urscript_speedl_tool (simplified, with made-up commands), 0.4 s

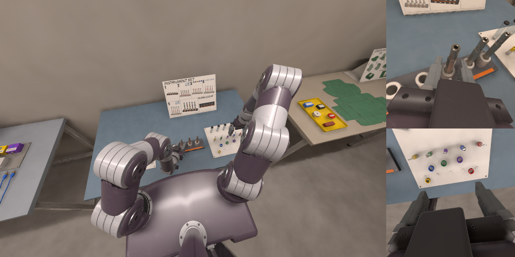R 280 694 422, 0 100 -1, 97 0 24, 94. L -80 811 390, 26 45 86, 96 0 -29, 34. Base. Camera 882, 0 84 54, 100 0 0

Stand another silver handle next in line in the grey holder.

right: speedl(in_tool([-0.001, 0.000, 0.000, 0.00, 0.00, 0.00]), a=5)
right: rq_move(0)
left: speedl(in_tool([0.001, -0.061, -0.130, 0.08, -0.54, -0.09]), a=5)
left: rq_move(162)
set_base([0.000, 0.000, 0.000])
